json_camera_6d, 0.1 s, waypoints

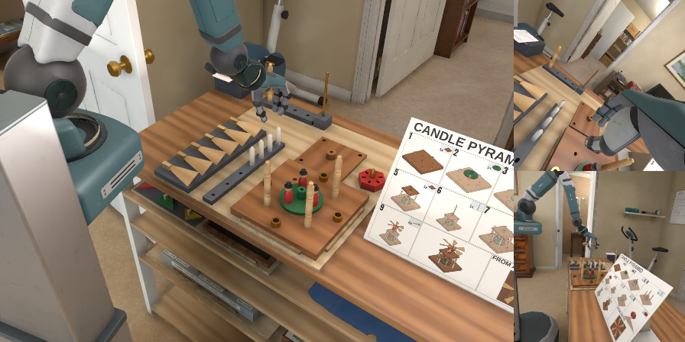R 34 -141 1156, 8 73 68, 74 -50 46, 29, tips 15 25 124, 23 68 125, 6 69 126. Base. Camera 843, -1 -78 -63
{"arm": {"position": [0.034, -0.141, 1.156], "rotation": [-0.669, -0.465, 0.580, 0.739, -0.496, 0.455], "gripper": 0.029, "thumb": [0.015, 0.025, 0.124], "index": [0.023, 0.068, 0.125], "middle": [0.006, 0.069, 0.126]}, "base": [0.000, 0.000, 0.000]}

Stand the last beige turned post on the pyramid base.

{"arm": {"position": [0.037, -0.210, 1.233], "rotation": [-0.760, -0.409, 0.504, 0.644, -0.574, 0.506], "gripper": 0.030, "thumb": [0.015, 0.025, 0.124], "index": [0.023, 0.070, 0.125], "middle": [0.006, 0.069, 0.126]}, "base": [0.000, 0.000, 0.000]}
